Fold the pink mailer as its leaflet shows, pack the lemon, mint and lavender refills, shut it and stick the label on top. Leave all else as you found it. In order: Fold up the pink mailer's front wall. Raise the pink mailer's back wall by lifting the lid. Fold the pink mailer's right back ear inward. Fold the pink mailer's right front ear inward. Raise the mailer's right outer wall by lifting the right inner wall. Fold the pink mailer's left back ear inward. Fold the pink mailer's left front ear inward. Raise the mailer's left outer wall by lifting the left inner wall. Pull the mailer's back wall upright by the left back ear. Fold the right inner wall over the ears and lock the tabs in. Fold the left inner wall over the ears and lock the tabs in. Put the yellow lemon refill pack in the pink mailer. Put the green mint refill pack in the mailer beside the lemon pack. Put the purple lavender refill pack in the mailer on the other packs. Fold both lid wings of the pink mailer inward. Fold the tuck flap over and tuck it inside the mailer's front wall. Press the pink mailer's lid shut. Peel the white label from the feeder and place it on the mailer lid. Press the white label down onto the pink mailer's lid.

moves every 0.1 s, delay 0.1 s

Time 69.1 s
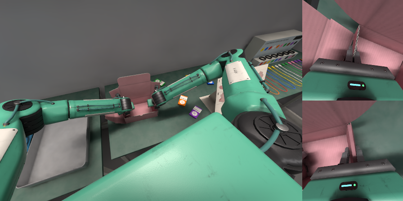C551 R504665368486589544597503525022e590569357 L453668360479588542590501544002e396576292 E471552

R508533508500501497490
R510532507500501497484 L500510497499500499510
R509526506
hold
R509524505
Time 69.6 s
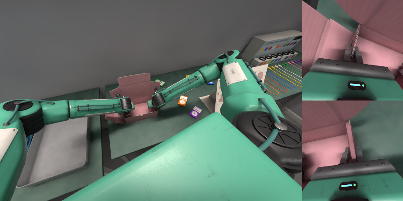C551 R504669370486588545597503525021e589571358 L453668360479589542590500544011e397576292 E471552

hold
hold
R507514504
R504506502
R504504502
hold
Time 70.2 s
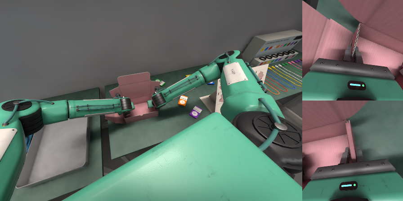C552 R504669369486589544597503524020e590570356 L453668359479589541590500544011e396576291 E471552

R504509503
R504514504 L499510498
R505519504e492506502
R506524505
R506525505
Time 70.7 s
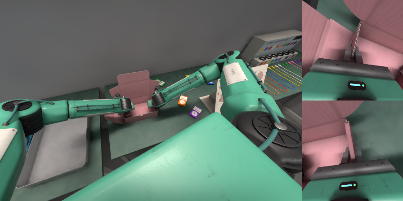C551 R504669369487589544597502524017e589570357 L453668359479589542590500544011e396576292 E471552

hold
hold
R504515504500500498500
R501507504500499498510
R501500504500498498504
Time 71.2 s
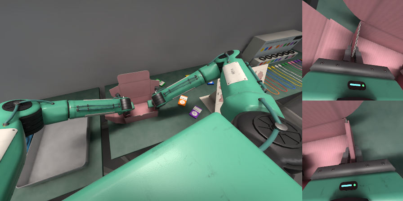C552 R504669369487589544597502524017e589570357 L453668359479589542590500544011e396576292 E471552

R501495504501499498475
R501495503
hold
R499497500
hold
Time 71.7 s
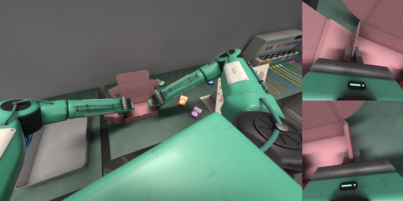C552 R505668369489589544597500526009e589569356 L453668358479589541590501544011e396575290 E471552

hold
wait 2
R499503500500500501507
R500506501e498503500
R500510501e496504501
R501515502e495507501
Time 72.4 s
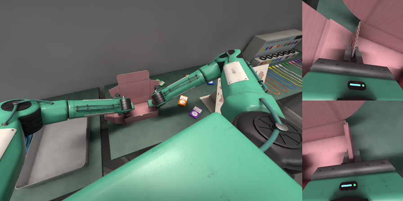C552 R505668369488589544597500526009e589569356 L453668358479589541590501544011e396576291 E471552

R502519502e495508501
R503522503
R503521503
hold
hold
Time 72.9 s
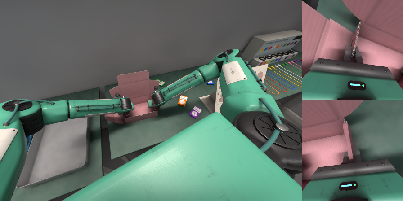C551 R505670370489590542597500526010e588569358 L453668360479588542590500544011e396576292 E471552

R502519504
hold
hold
hold
hold
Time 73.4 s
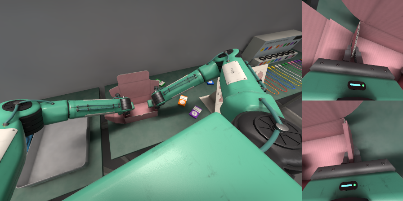C551 R505670370489590541597500526010e588569358 L453668360479589542590500544011e396576292 E471552

R501514505 L499504498499500500503
R499509505 L500496497499501499500
L503481491496504495500
R500508505 L505464484492508490500e477474491
L503457480490510488500e472470487
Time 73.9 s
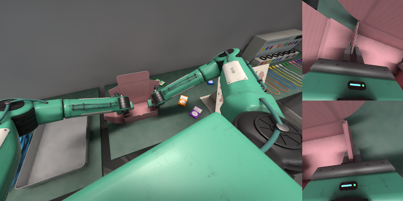C552 R504670369489591541596500526010e588569356 L454663356485591538591498541014e394574289 E471552

L498457481490510488500e470473483
L492459482490511488500
L484460484490510488500
L472464490493507487500
L462469496496504486500
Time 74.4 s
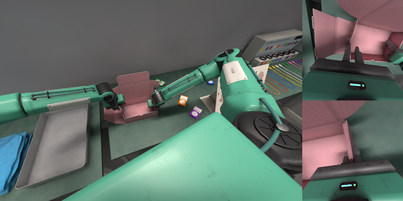C552 R504670369488591541596500526009e588569357 L450642346510597522596484525014e377561280 E471552

L453479496498502485500e464504460
L450491493498501485540e467511458
L450504490498501485540e471521457
L451514488498502485540e477526460
L454522487498502486520e484529466
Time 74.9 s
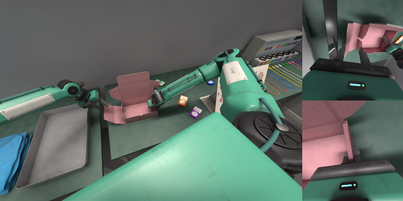C552 R505670369489591541596500526009e589569357 L425636343537591516589460522055e359564258 E471552

L460528489498502487500e491530474
L478538493499501492500e500529490
L496542499e506525501
L505528501500500500500e507516507
hold
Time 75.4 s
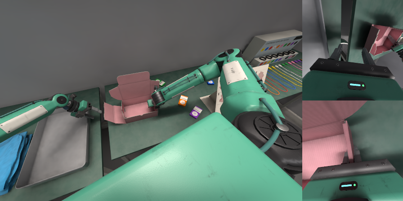C552 R505670370489591541596500526009e589569357 L413653339552585513582447522064e356578248 E471552

L501500500
R501509503504501501500
hold
hold
L511504503
L523506507500500500512
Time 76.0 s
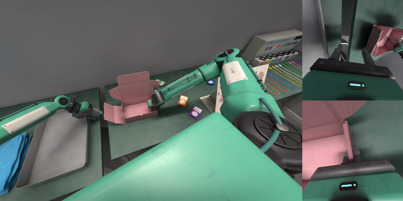C552 R505670370489591541596500526009e589569357 L413654340551585513582447522064e356580248 E471552

L538494511503500497500
L547479514506500494519e508501514
L553481515508500491500e510507514
L554494515510500490500e513518512
L548505513510501490500e515525510
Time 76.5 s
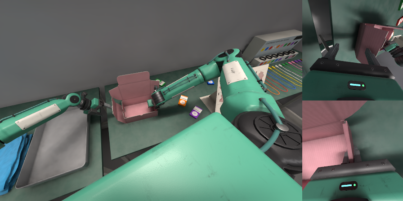C552 R505670370489590541597500526009e589569357 L433650345558579519577439517086e360582255 E471552

L541508512509501493490e515521511
L535505510503500503500
L529501507498498514473
L518501505495498519500
L508506502494498520496
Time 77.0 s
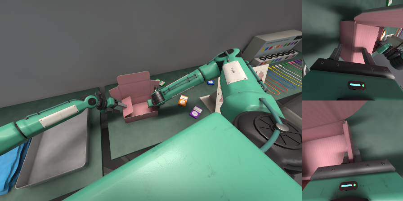C552 R505670370489590541597500526010e589569357 L454651351559576526577437511056e368584265 E471552

L501508500494497520500
L498509500495497520494
L497511501497497518500
L496513503499497516495
L494515505503498514500e518491516
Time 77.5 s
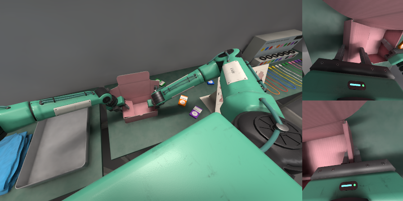C552 R504670370489590541597500526009e588569357 L455655352528594522593468520047e378570279 E471552

L494516506507498514491
L492514507511497515500
L492513506513496516486
L491510505512496515500
L493508505509496514490
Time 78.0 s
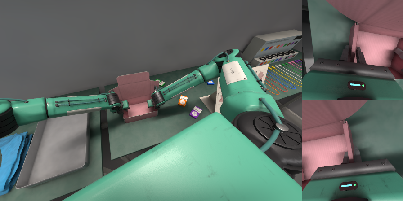C552 R504670370489590541597500526009e588569357 L452663355501593536597490522020e386568286 E471552

L494505503505497509480
L496504501
hold
L496505500
hold
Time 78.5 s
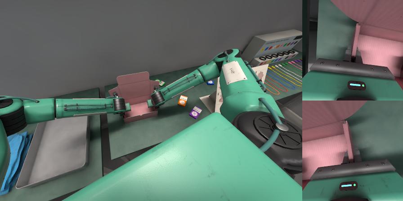C552 R504670370488590541597501526009e588569357 L450664356487589544597501526009e390569289 E471552

L496507500501500500507e500502500
L496509500
L496512500
L496516500
L495519499
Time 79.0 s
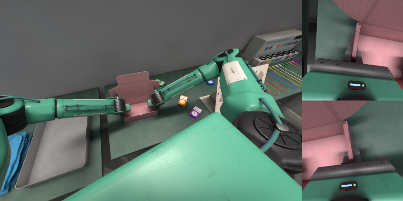C552 R504670370488590541597501526009e588569357 L450665357487588545597501526009e390569289 E471552

L494520499
L493521500
L493520500
hold
hold
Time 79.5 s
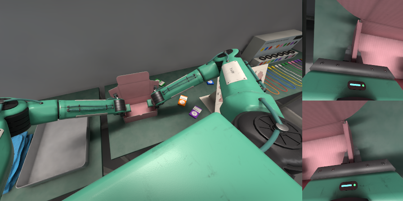C551 R504670371488590541597501526009e587569358 L450668357488590543597501526010e390571290 E471552

hold
hold
R502508502503500501521 L493516501502500500521
R500503502 L495507500e499502499
R499496501503499500500 L498495499
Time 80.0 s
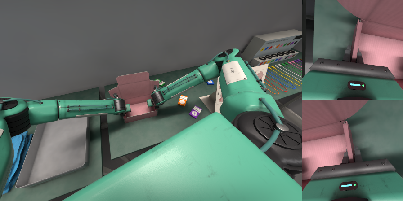C552 R504670370488590541597501526024e587569358 L450668357488590542596501526024e390571289 E471552

R501481494 L501479493
R504465484502500500500e513484496 L505462484502501500500e488476496
R506451477495500499500e514473496 L506449478495500498500e489464495
R509447480488500497500e518468494 L505446477488500496500e489462494
R522455499490500497500e530473486 L496454479489500496500e485468489
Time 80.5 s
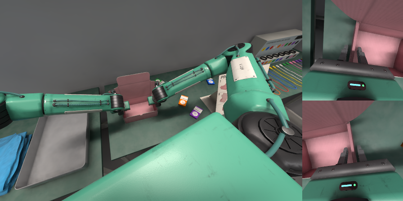C552 R506654363489592538596500527030e593562355 L452651349489592538596501527030e387561286 E471552

R537467520e545481476 L485467480493500498500e480476484
R547480535e547490470 L471482482493500498500e473487478
R549490542500500500540e542496471 L460493484492500497500e472493475
R549496545500500500540e532501474 L453498486491500497500
R547498547500500499531e527502478 L455500488492500498500
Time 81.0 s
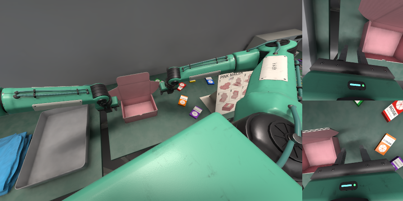C552 R527641378491595531596500527056e614553342 L438639340493597524596500527030e375549277 E471552

R548500547e518503483 L472500492495500498500
R548501546e513501487
R548502547e508502492 L500500499
R548501548e503502497
R547502547497502499500e495500505
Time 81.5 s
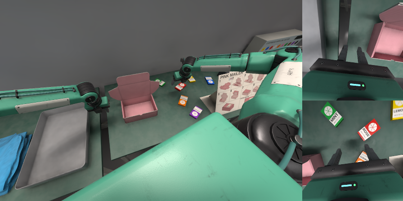C552 R553642404491595531596500527076e625555332 L428639337495598517596500526030e368548270 E471552

R545503547494505498500e486499514
R545504547492506497500e479499520
R545506547492506497500e472503526
R545508547494504498500e469507527
R545511545496502499500e464513528
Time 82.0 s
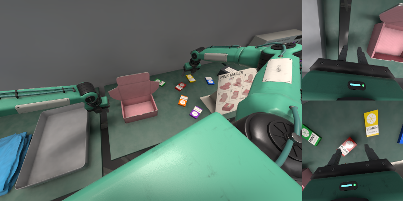C552 R577645430496598519598500519076e618555338 L428639337495598517596500526030e368548269 E471552

R540518539499501499500
R534525534
R522521523
R509510509
hold
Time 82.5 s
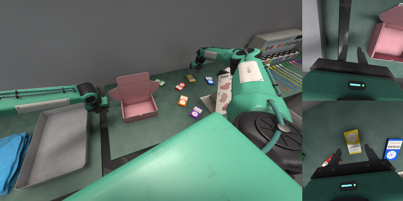C552 R594655447496599517598501518076e601565350 L428640337495598517596500526030e368548269 E471552

hold
hold
hold
hold
R498499497 L499499498
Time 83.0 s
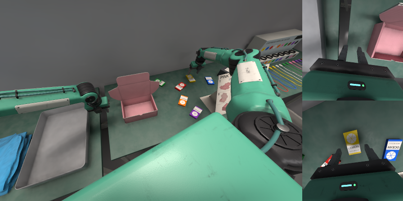C552 R595655448497598517598500518076e600566350 L428640337495598517596500526030e368548269 E471552

hold
hold
hold
R500502498500500500496
R500517501500498500500
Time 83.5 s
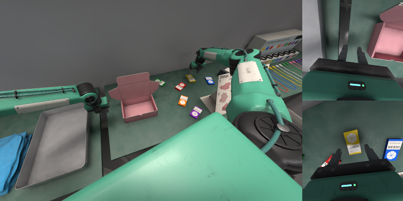C552 R594655447497598517598500518074e601566350 L428639337495598517596500526030e368548269 E471552

R500532503500495500500
R499535502
R499527500
R500515498
R500506497500500499480
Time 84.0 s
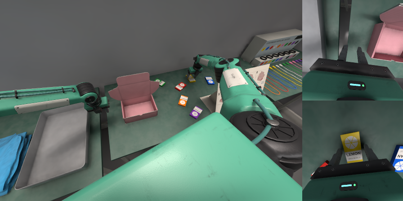C552 R594670449496599517598501522072e591578353 L428640337495598517596500526030e368548269 E471552

R500501497
hold
hold
hold
R499499498500500500496
hold
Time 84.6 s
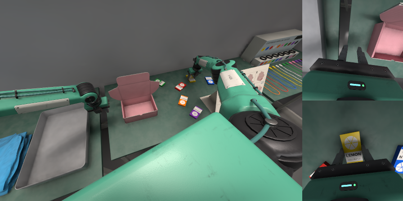C552 R594671449496599517598500522055e589580353 L428639337495598517596500526030e368548269 E471552

hold
R499497497
R499491497
R499480496
R496462492e527464494
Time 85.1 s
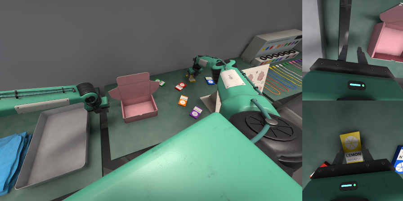C552 R594670449496599516598500522055e589579353 L428640337495598517596500526030e368548269 E471552

R491450485e535454490
R482459471
R472475459500499501500
R467487452
R464489450
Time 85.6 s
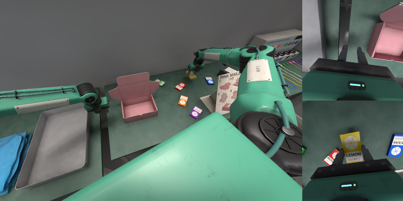C552 R587653438496598517597500522055e610560345 L428640337495598517596500526030e368548269 E471552

R463491449e522490482 Le501500501
R463491448499499500500e517493485
R463491448e515497486
R464491448e512499488
R464491448500499501500e509499490
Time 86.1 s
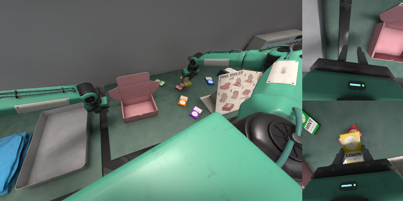C552 R569648412496598517597500523055e623555334 L428640337495598517596500526030e368548269 E471552

R464491448e505498494
R463491448
R463491449499499500500
R462492450
R460493452
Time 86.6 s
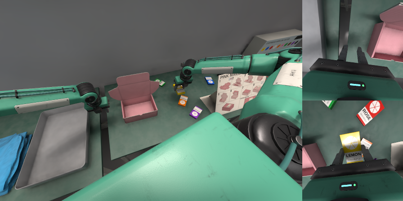C552 R550644385496598517597500525055e627555330 L428640337495598517596500526030e368548270 E471552

R455496459500499500500e476495523
R449498468e464491533
R443500476e452493539
R440502481e446497539
R439503484499499500500e440497537
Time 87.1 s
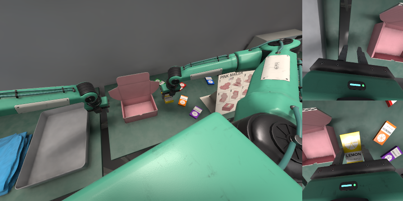C552 R525642366496598517597500526055e612552343 L428639337495598517596500526030e368548270 E471552

R439503485e438498533
R439503485500499501500e436501527 Le500504501
R442504485
R460502489
R484499495
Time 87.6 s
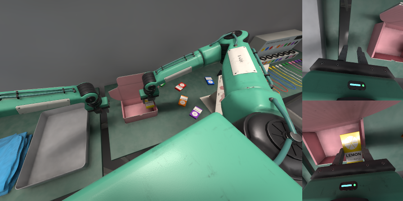C552 R493645358496599516596500527055e580552359 L429640337495598517596500526030e368549269 E471552

R499498498
hold
hold
hold
R500499500
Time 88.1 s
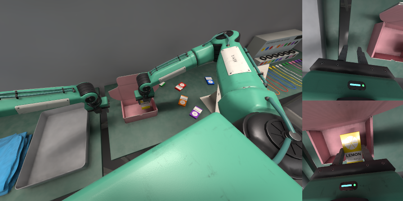C552 R489645357495599516596500527055e576553360 L428640337495598517596500526030e368549269 E471552

R501499500
hold
hold
hold
R500519504
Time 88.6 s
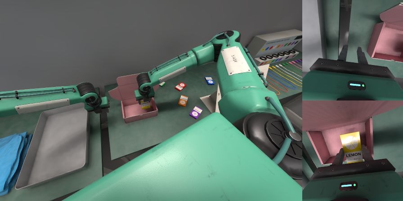C552 R489645357495599516596500527055e577553360 L428640337495598517596500526030e368549269 E471552

R500538509e489518504
R500548510
R499545508
R500535503501500500500
R500523500
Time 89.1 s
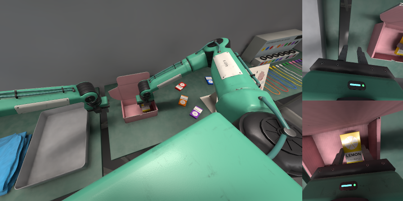C552 R489662361495599516596500527055e572561361 L429639337495598517596500526030e368548269 E471552

R500512499
R500505498500500500510
R500501499500500500508
hold
hold
